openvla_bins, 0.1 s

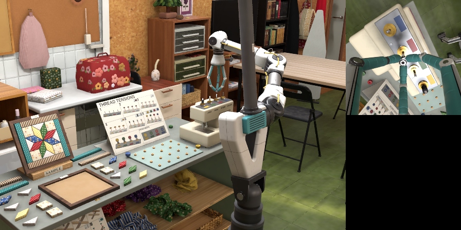R 253 -149 2477, -1 95 32, -24 31 -92, 10, tips 0 -12 199, 10 6 199, -10 5 199. Base. Camera 1717, 1 -95 -32

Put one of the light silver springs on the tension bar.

128 129 128 128 128 128 0 128 128 128 128 128 128 128 128 128 128 128 128
